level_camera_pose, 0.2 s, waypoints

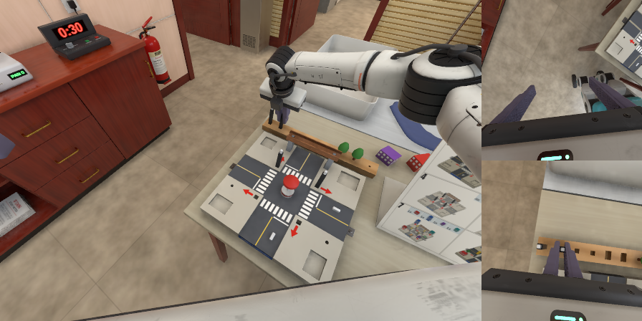R 152 480 553, 21 93 32, 83 0 -56, 11. L -366 183 152, 0 100 0, 99 0 13, 128. Base. Camera 1346, 0 80 60, 100 0 0
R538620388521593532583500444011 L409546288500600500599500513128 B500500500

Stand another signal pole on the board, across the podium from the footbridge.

R538616388521593531583500444000 B499500500
